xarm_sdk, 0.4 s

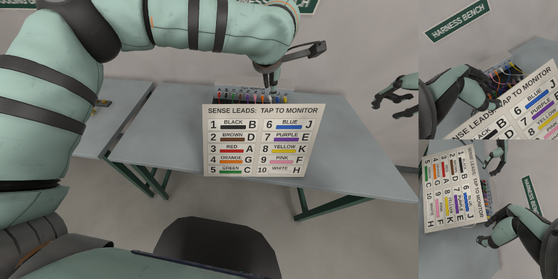R 420 -355 352, 17 -18 -97, 72 70 0, 15, tips 13 20 104, 13 59 105, 5 36 62. L 509 -112 330, 2 -34 -94, -100 -7 0, 40, tips 13 -13 104, 17 -66 105, 3 -65 105. Base. Head 9 48. Camera 108 10 569, 61 11 -79, 16 -99 -1
right.set_servo_cartesian([420.0, -354.6, 352.4, 179.9, 14.4, 134.2])
right.set_gripper_position(160)
right.move_thumb(13.0, 19.7, 104.4)
right.move_index(13.1, 58.7, 105.0)
right.move_middle(5.4, 36.3, 62.2)
left.set_servo_cartesian([508.9, -112.3, 330.2, -180.0, -20.1, -86.2])
left.set_gripper_position(425)
left.move_thumb(13.0, -12.9, 104.1)
left.move_index(17.5, -66.1, 105.3)
left.move_middle(3.4, -65.5, 105.2)
base.move(0.0, 0.0, 0.0)
head.move(9.0, 47.8)

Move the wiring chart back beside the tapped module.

right.set_servo_cartesian([420.4, -354.2, 352.4, 179.9, 14.5, 134.2])
right.set_gripper_position(163)
right.move_thumb(13.1, 19.3, 104.5)
right.move_index(13.0, 59.1, 105.0)
right.move_middle(5.4, 36.4, 62.4)
left.set_servo_cartesian([508.9, -112.2, 333.9, -180.0, -20.0, -86.2])
left.set_gripper_position(420)
left.move_thumb(13.2, -12.2, 104.0)
left.move_index(17.5, -65.5, 104.7)
left.move_middle(3.4, -66.0, 105.0)
base.move(-0.1, 0.1, 0.0)
